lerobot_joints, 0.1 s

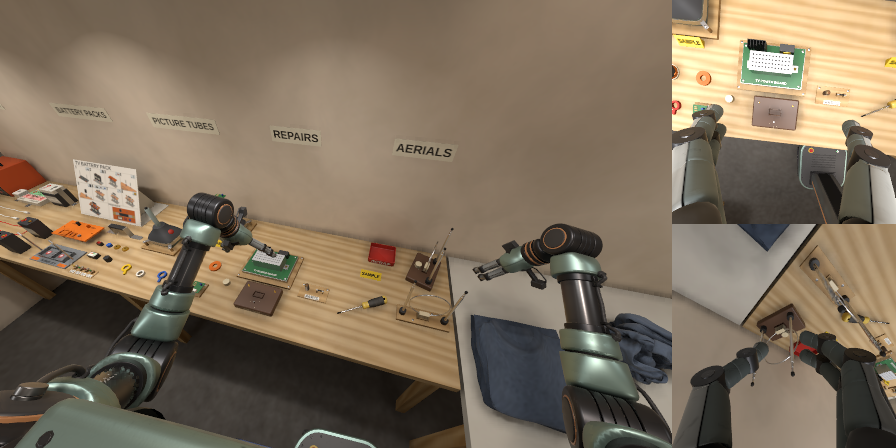R joints 29 26 82 39 -93 -130, 618 -357 279, 33 23 -92, -63 77 -3, 34, tips 0 -26 145, 12 25 147, -12 25 147. L joints 18 29 107 28 -105 97, 538 367 302, 31 2 -95, -1 -100 -3, 126, tips 0 75 145, 12 -74 147, -12 -74 147. Torso joints 887. Base. Head 11 43. Camera 135 16 853, 71 13 -69, 18 -98 0
{"right_j1.pos": 29.4, "right_j2.pos": 26.1, "right_j3.pos": 82.2, "right_j4.pos": 39.0, "right_j5.pos": -93.3, "right_j6.pos": -130.1, "right_grip.pos": 27, "right_thumb_x.pos": 0.0, "right_thumb_y.pos": -26.0, "right_thumb_z.pos": 145.3, "right_index_x.pos": 11.5, "right_index_y.pos": 25.0, "right_index_z.pos": 146.6, "right_middle_x.pos": -11.5, "right_middle_y.pos": 25.0, "right_middle_z.pos": 146.6, "left_j1.pos": 17.9, "left_j2.pos": 28.7, "left_j3.pos": 107.1, "left_j4.pos": 28.3, "left_j5.pos": -105.1, "left_j6.pos": 97.1, "left_grip.pos": 100, "left_thumb_x.pos": 0.0, "left_thumb_y.pos": 75.1, "left_thumb_z.pos": 145.4, "left_index_x.pos": 11.5, "left_index_y.pos": -74.1, "left_index_z.pos": 146.5, "left_middle_x.pos": -11.5, "left_middle_y.pos": -74.1, "left_middle_z.pos": 146.5, "t1.pos": 886.8, "forward.pos": 0.0, "left.pos": 0.0, "turn_left.pos": 0.0, "pan.pos": 10.6, "tilt.pos": 43.4}

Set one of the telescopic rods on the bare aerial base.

{"right_j1.pos": 27.6, "right_j2.pos": 28.1, "right_j3.pos": 78.1, "right_j4.pos": 42.2, "right_j5.pos": -92.9, "right_j6.pos": -139.4, "right_grip.pos": 26, "right_thumb_x.pos": 0.0, "right_thumb_y.pos": -26.3, "right_thumb_z.pos": 146.0, "right_index_x.pos": 11.5, "right_index_y.pos": 24.6, "right_index_z.pos": 146.9, "right_middle_x.pos": -11.5, "right_middle_y.pos": 24.6, "right_middle_z.pos": 146.9, "left_j1.pos": 17.9, "left_j2.pos": 28.6, "left_j3.pos": 107.1, "left_j4.pos": 28.3, "left_j5.pos": -105.1, "left_j6.pos": 97.1, "left_grip.pos": 100, "left_thumb_x.pos": 0.0, "left_thumb_y.pos": 75.1, "left_thumb_z.pos": 145.4, "left_index_x.pos": 11.5, "left_index_y.pos": -74.1, "left_index_z.pos": 146.5, "left_middle_x.pos": -11.5, "left_middle_y.pos": -74.1, "left_middle_z.pos": 146.5, "t1.pos": 886.8, "forward.pos": 0.0, "left.pos": 0.0, "turn_left.pos": 0.0, "pan.pos": 10.6, "tilt.pos": 43.4}
